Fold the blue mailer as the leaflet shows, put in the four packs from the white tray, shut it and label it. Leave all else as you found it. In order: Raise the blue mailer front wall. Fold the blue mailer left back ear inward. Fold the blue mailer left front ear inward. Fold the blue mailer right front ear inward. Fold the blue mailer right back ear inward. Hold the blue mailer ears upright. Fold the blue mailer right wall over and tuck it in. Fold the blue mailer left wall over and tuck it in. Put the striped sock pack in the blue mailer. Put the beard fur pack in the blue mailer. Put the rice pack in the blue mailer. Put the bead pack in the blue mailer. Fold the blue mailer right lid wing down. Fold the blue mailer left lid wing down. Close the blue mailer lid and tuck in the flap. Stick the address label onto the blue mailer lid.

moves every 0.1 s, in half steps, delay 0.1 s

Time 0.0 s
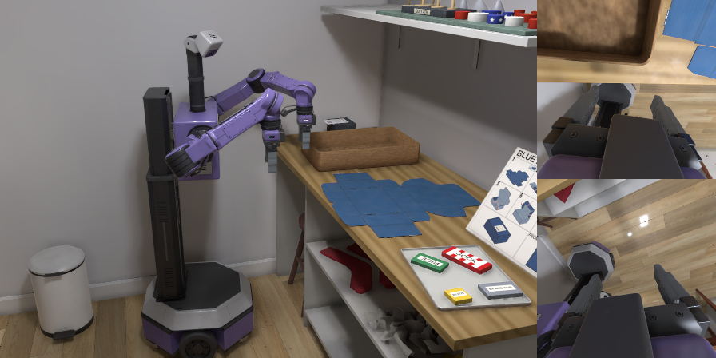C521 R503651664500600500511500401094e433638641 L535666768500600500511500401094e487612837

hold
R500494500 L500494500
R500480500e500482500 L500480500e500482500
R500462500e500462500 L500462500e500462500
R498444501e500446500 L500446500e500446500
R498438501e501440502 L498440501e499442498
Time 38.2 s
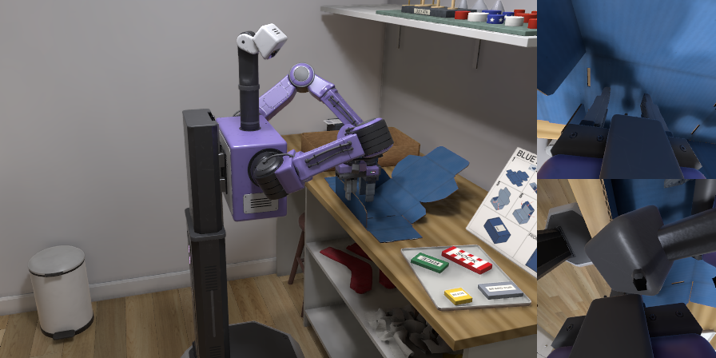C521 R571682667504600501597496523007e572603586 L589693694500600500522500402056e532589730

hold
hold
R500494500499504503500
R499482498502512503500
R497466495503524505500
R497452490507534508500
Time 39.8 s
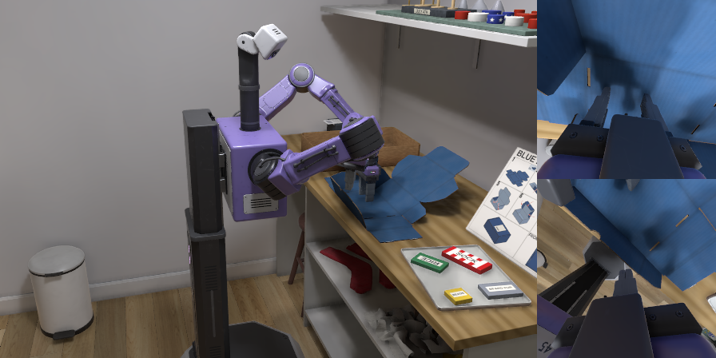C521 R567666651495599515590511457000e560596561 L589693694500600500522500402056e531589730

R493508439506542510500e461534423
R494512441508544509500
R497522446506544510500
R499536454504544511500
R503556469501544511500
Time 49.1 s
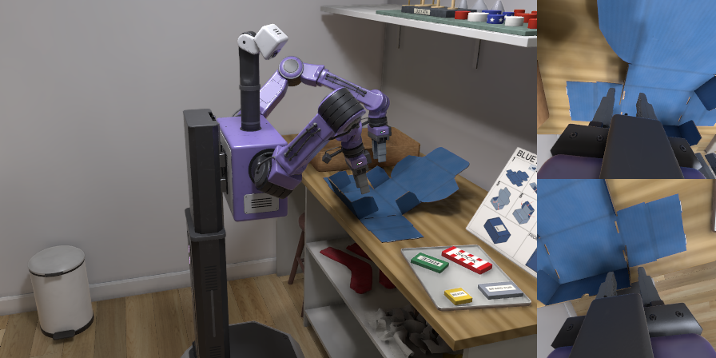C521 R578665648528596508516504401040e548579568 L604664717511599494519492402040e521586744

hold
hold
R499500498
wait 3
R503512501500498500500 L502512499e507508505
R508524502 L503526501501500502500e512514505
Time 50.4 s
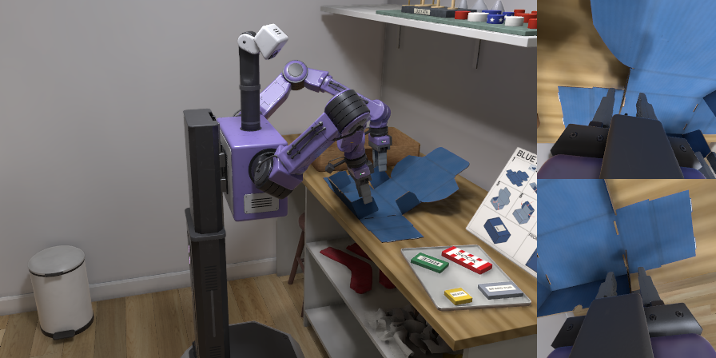C521 R581675648528596508517504402040e552581571 L605675717510599494520492402040e525589744

hold
hold
R500500500
R500500500500500500460 L500500500500500500460
hold
hold
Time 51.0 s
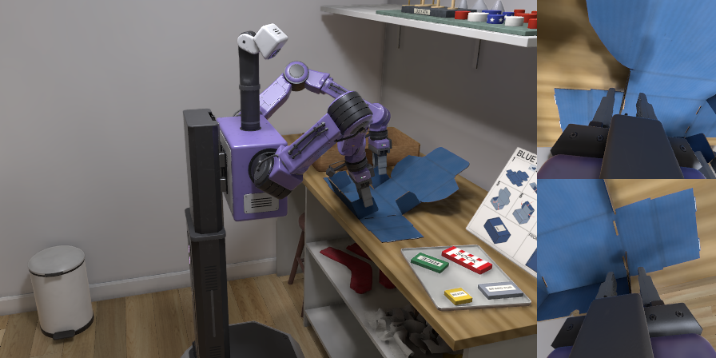C521 R582677649528596509517504402032e554582572 L605677717510599494520492402032e526590744

hold
hold
Le501486477
Le501470449
Le500462427
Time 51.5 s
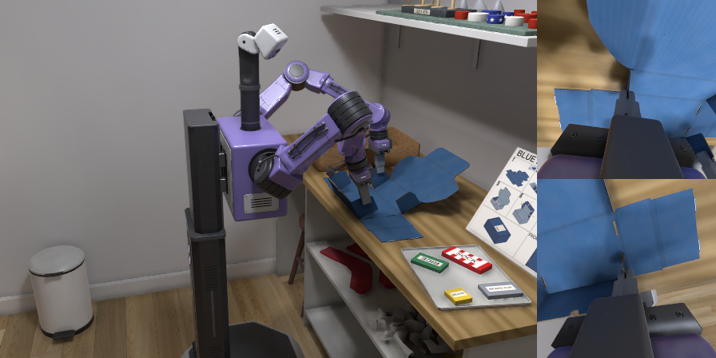C521 R582677649528596508517503402002e554582573 L605677717510599494520492402002e526590743

Le502464418
Le501470417
Le503476416
Le503484416
Le505492415
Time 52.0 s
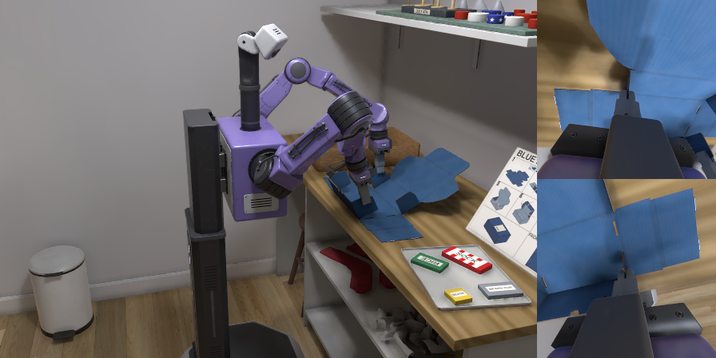C521 R582677648528596508517504402002e554582573 L605677717510599494520492402002e526582726

L498500501502500499500e502494423
R504500503500500504500 L497500499503500494500e492490449
R509500504499500510500 L493498499506500485500e480482477
R512502505497500515500 L490498499506500478500
R516504507496500518500 L487498501507500471500
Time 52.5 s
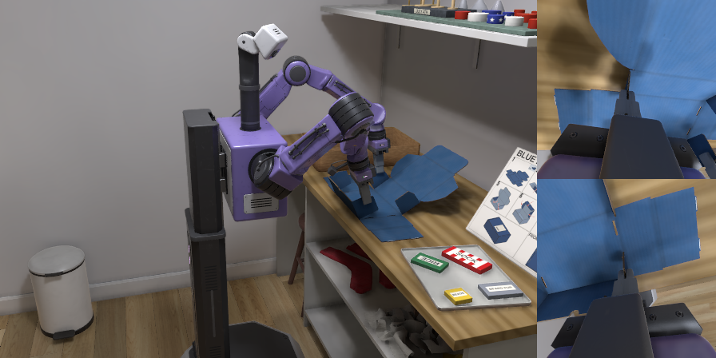C521 R583677649524597508517503402002e555583573 L604676717516599496520493402002e525580712

R517506506495500519500 L486500499507500468500
R518506508495500519500 L484500500507500468500
R517508506495500519500 L484502500507500468500
R518508508496500521500 L484504500507500468500
R516508507496500521500 L486506499507500468500
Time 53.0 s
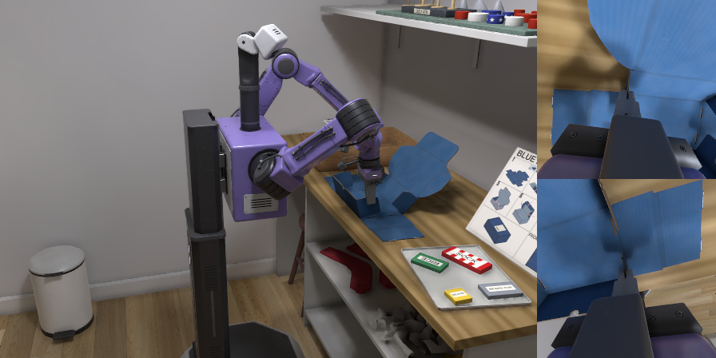C521 R586679650509600503517502401002e560587575 L601676716541591502519494402002e515573709

R516506507496500521500 L486508499508500470500
R516506507495502519500 L486508499508500470500
R516508507495500519500 L486510499508500470500
R516508507495500519500 L486512499508500470500
R513508507496500518500 L486514499508500470500e507502501
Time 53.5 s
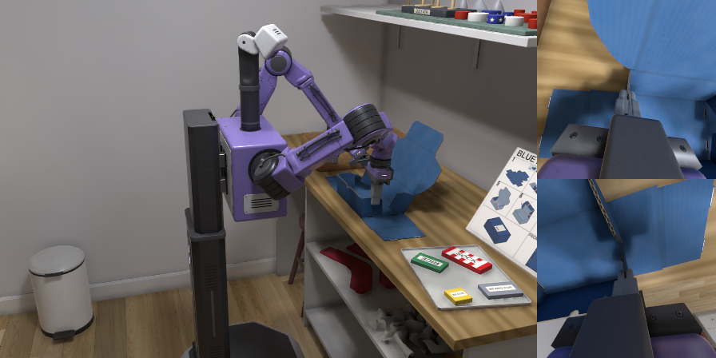C521 R589680651492600499517500401002e565592580 L597676716563577508517496402002e509569706

R512504505 L487516498508500470500e516506505
R507502505 L488516500507500471500e525512511
R506502506 L490518499508502470500e534518511
R505500504 L490518499507502471500e540522514
R506500503 L493518499505500476500e538522511
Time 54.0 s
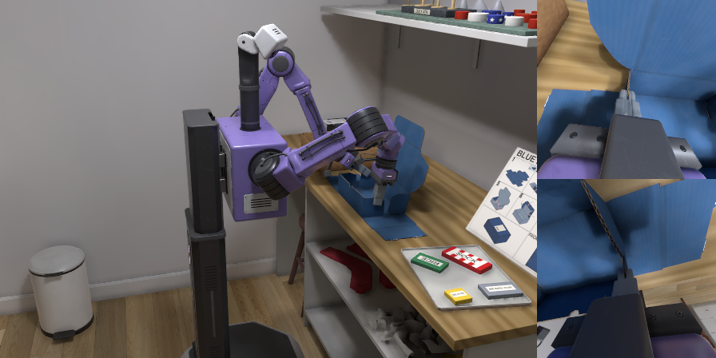C521 R591681652486599498517500401002e567594583 L594678716581557513516499401002e512570707

R505500502500500500534 L497514499503500485500e533518509
L502512499e520512507
R501500502 L503510501500500500500e510506506
Le504504503
R504494503 L503508501
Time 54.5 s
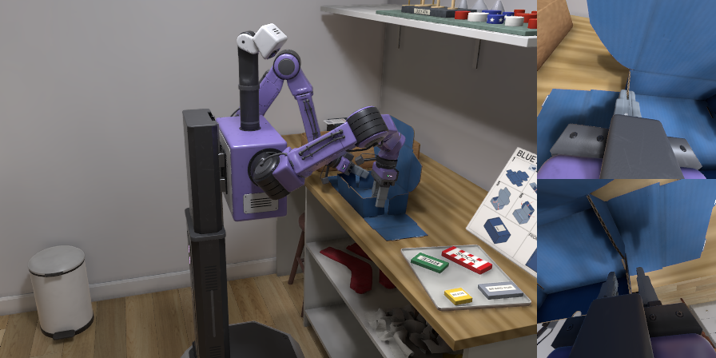C521 R592681653486599498517500401036e567594583 L593679715587548514516499401002e517574708

R505474502
R511450499e490488487
R518426487504500500500
R529420470510500501500
R540440441518498499500
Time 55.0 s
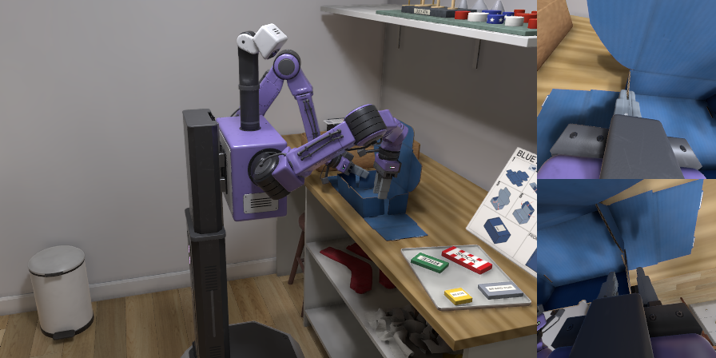C521 R594671652487599499517502401036e566593581 L593679716587548514516499401002e517574708

R548468418522498499464e479526397
R552492404527498499500
R552502402528498500500
R548516402528498500500
R545528405529496498500 L503508501498500501500
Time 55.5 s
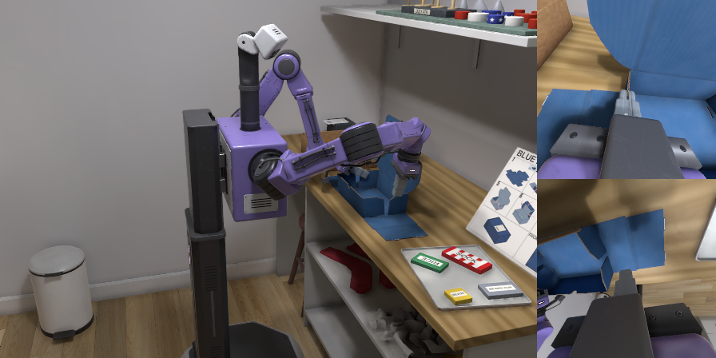C521 R604665633487597518518521404000e561598560 L593679715587548514516499401002e517574708

R543544409529498498500e472574417 L503508505491500500500
R538558417529498498500e474576430 L502508508486500499500
R531578432527498499500e477574444 L501508511480500497500
R524588452527498499500 L501510511480500497500
R514584472522498499500
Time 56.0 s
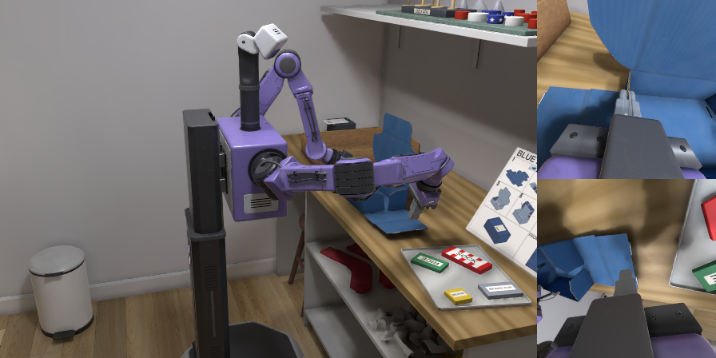C521 R612677614487591540521541411000e555614542 L592679717588547510516491402002e517574713

R509564483518498499500
R505536493
R503516496
hold
hold
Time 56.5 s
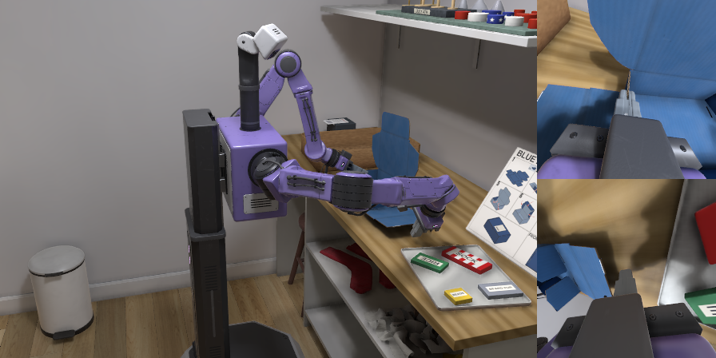C521 R614688611487587549522550416000e553621539 L592679717588547508516488402002e518574717

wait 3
R503500505
hold
hold
R503502501
hold
hold
R500502509
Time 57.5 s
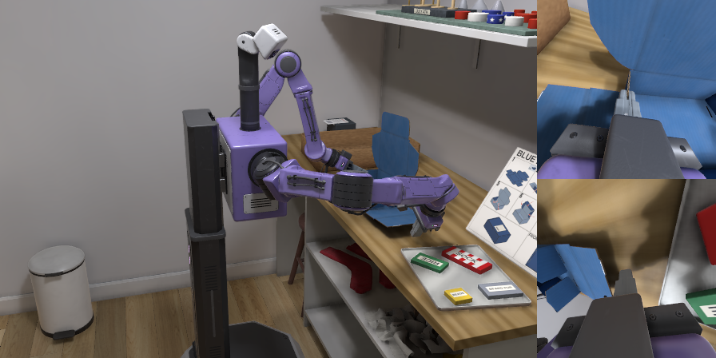C521 R614688611487587548522550416000e554621539 L592679717588547508515487402002e518574717

R498502517
R495502528
R495502535
R496502534
R497502527
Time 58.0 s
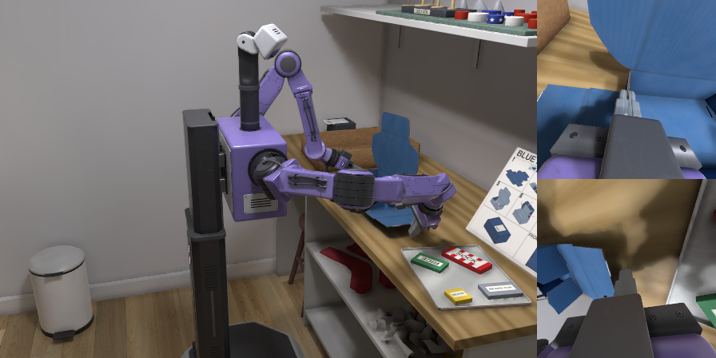C521 R613688615487587548522550416000e555620540 L592679717588547508515487402002e518574717

R500502516
R499498507
R500482504497500499500 L503508498502500503500
R500464504494500497500 L504508495506500503500
R496442518486500496500e501472511 L503508494512498505500
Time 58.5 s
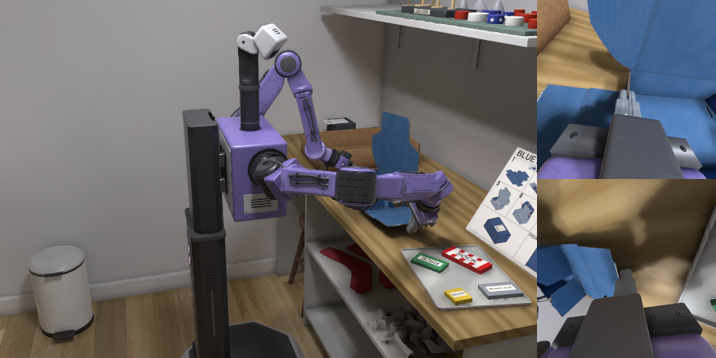C521 R612687618487587548522550416000e556619542 L592679717588547508516488402002e518574717

R494426533479498496500e508458523 L505508493515498506500
R491420549474498494500 L503508494515500506500e501502469
R488424560468500493500 L503508494512502505500e504502486
R486432568466500492500 Le503502496
R484438573466500492540
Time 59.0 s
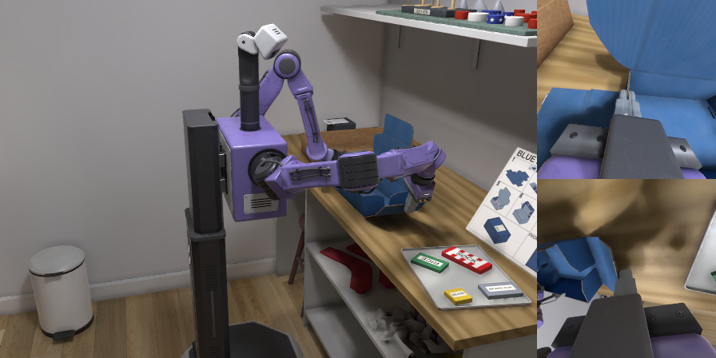C521 R611672625491594533524535409000e558609548 L593679716587548514517498401002e517574710

R482450579466500492540
R480464587466500492540
R479480592468500493516
R479496592474500494500e516460613
R479524585484500495500e518486593
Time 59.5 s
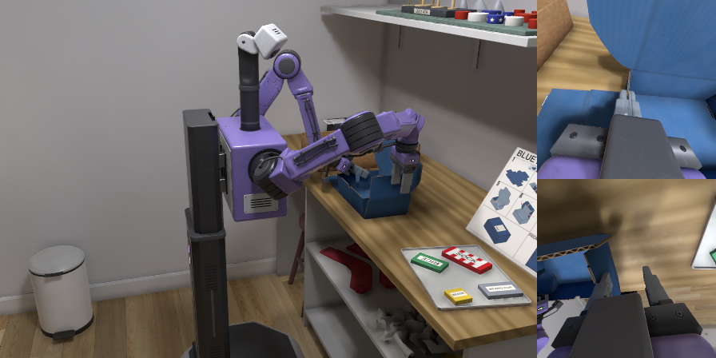C521 R606661643498600507525507404056e562592570 L593679715587548514517499401002e517574710

R483544576
R488556555
R494558533502500499500
R499556519506500485500
R501560513509500472500e499500494
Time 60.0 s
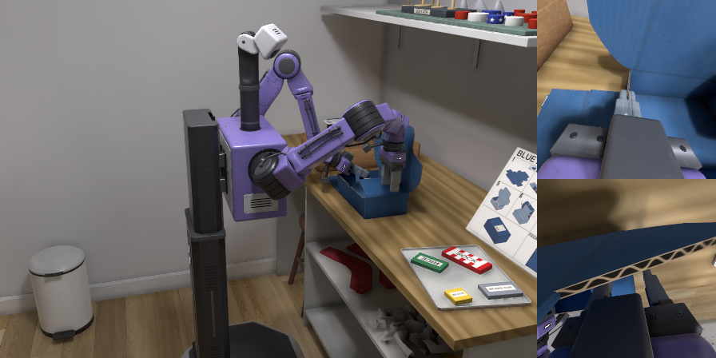C521 R602669658500600499525499403056e566591587 L593679716587548514516499401002e517573710

R500560512511500462500e493492492
R499562510511500459500e491488500
R501560511510498457500e487480517
R503556510510498457500e484478529
R502546508510498465500
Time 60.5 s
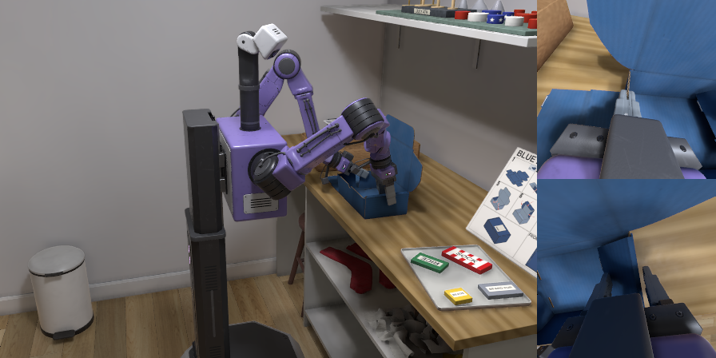C521 R602682661527596507525500403056e564589587 L593679716587548514517499401002e517574710

R500532504508498473490
R502520495505500484500
R505508488502500492490
R507506480501500497490
R510504476500500500490
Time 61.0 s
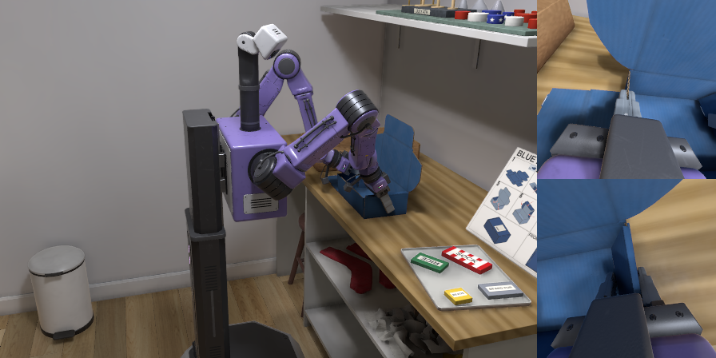C521 R602688660545588512526500403040e561586592 L593679716586548515517499402002e517574710

R508500482501500502490
R507500487498500501488
R504498495
hold
R503498501
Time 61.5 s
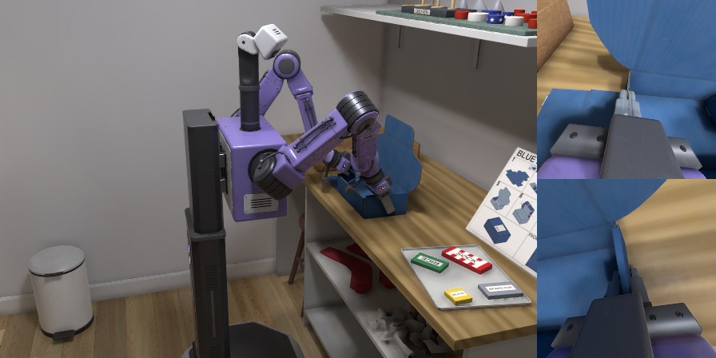C521 R603688657545588512526500403019e561586589 L592679716587548515517499401002e517574710

R503500501500500500482
hold
hold
hold
L503508498499502503528
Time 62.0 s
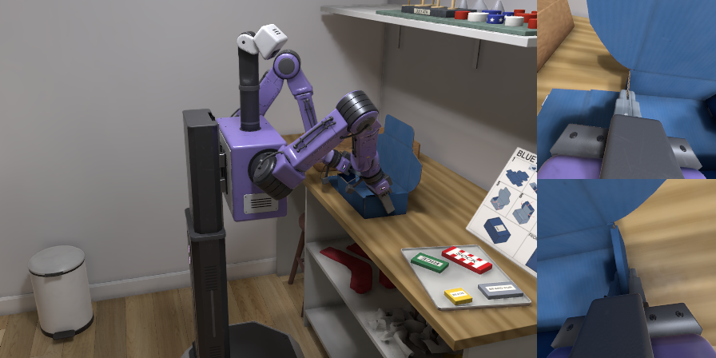C521 R603688657545588512526499403012e561586589 L592679716587548515517499401002e517574710

hold
hold
hold
L500502500497500502500
L496492500489498504500
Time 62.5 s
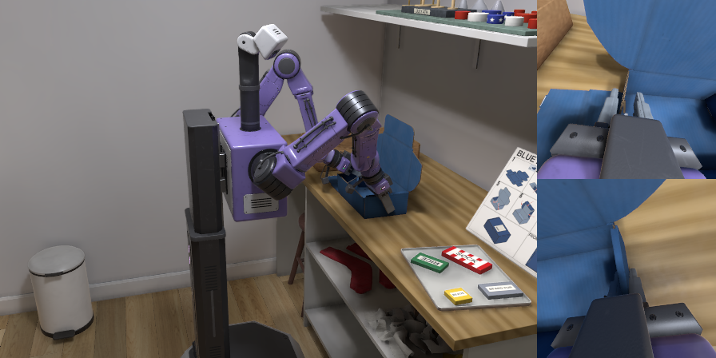C521 R604688657545588512526500403012e561586589 L593679716586549514517499401030e517574711

L491478500479496507500
L487462501469494511500
L485456502464494513500
L485458502462496514500
L485464506461500517500
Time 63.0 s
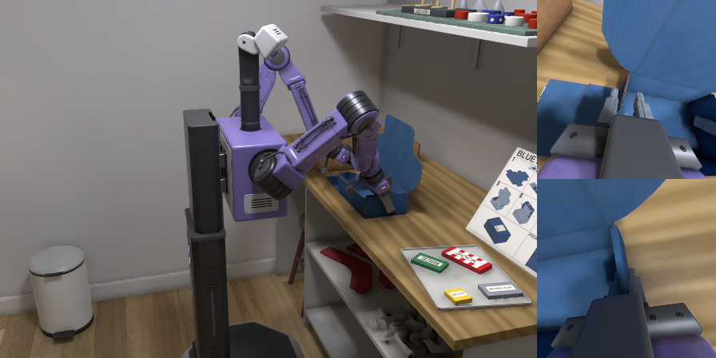C521 R604688657545588512526500403012e561586589 L590673716582557507521481404030e508569721

L487472510462504519500
L487480514464508522500
L487488517465512524500
R503500489 L487490519467514523470
R508500470 L488494520468514525500
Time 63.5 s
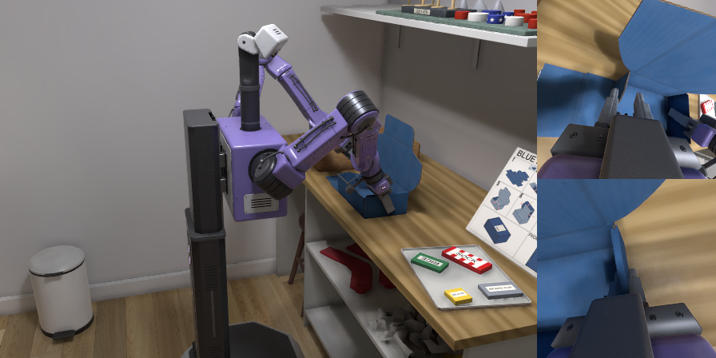C521 R604688657545588512526500403012e561586589 L587668718572568485522458412030e493569741

R514500444e496504445 L489496522470516524500
R521500419e492506424 L490500524471516526500
R522500412e488510417 L489506529474518526500
R520500422 L487516537478520531500
R513500446503502501500 L485530550484520532500
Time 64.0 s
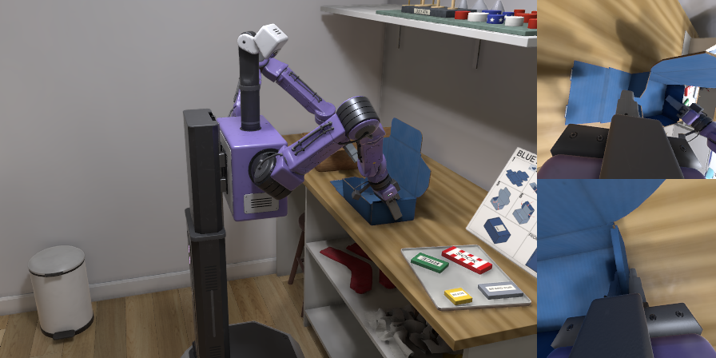C521 R607688643545588512526500404012e560587577 L585667724554574461521443421000e488577757

R507500471508502502500 L483548563495522535500
R503498489514502504500 L484564564502522536500
R502498495518500504500 L488576555505524536500
R503500496516500505500 L490576540505520534500
L492568527504518528500
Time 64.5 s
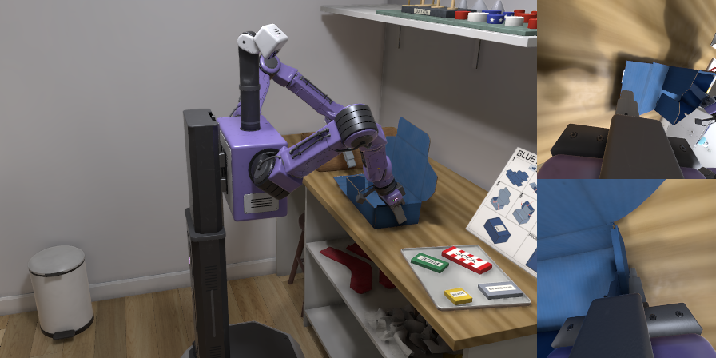C521 R609688637544588519525508404012e558589567 L581680737525584451522446419000e498584761

R500500500 L494550515504512519500
hold
L499508503
hold
hold
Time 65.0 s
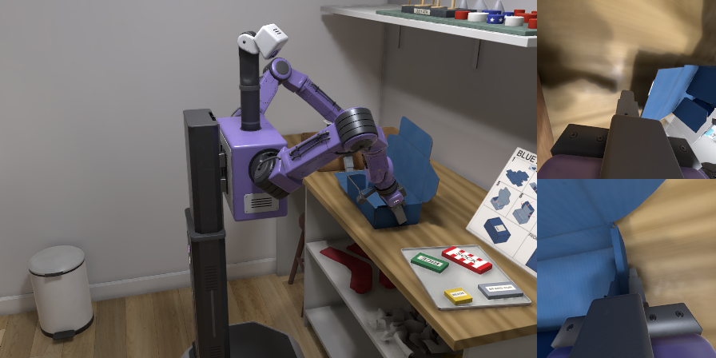C521 R609688637543588521525511404012e557590564 L581688740512586451522450417000e508589761

hold
hold
R499498498
hold
hold
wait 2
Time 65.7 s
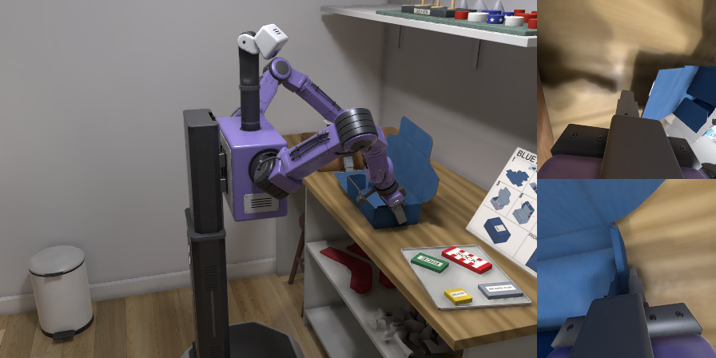C521 R609688637543588521525511404012e557590564 L581688740513586451522450416000e508589761

L501500493
L505502484
L508502473
L509502467
L507502468
L506502474
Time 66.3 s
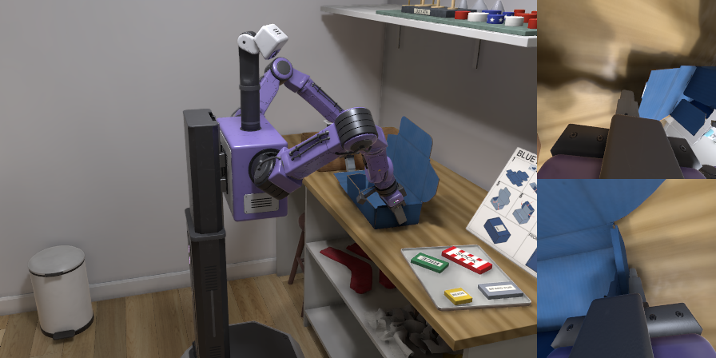C521 R609688637543588521525511404012e557590564 L582688735513587451523450416000e509588759

L506500485
R498500501 L503496494
R498500501497500499500 L500482500504500503500
R498500501495500498500 L499462498508500502500
R499500503489500497500 L503440485515500503500
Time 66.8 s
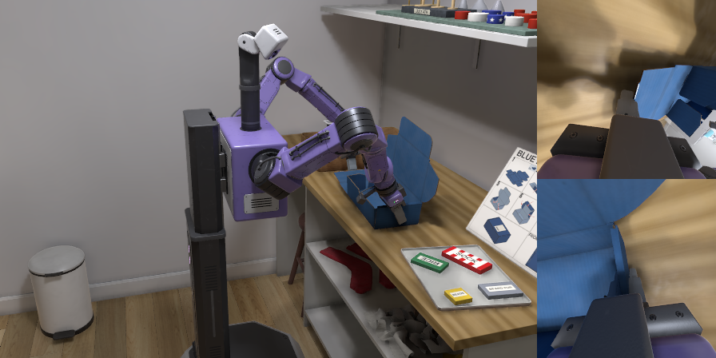C521 R609688637543588520525510404012e557590564 L583687732512587452523451416000e510588757

R499500503486500496500 L507424468521500504500
R499502503486498496500 L512420452526500506500
R498502501489498497500 L516422443530500508500
L517430433533500509500
L517440433533500509500
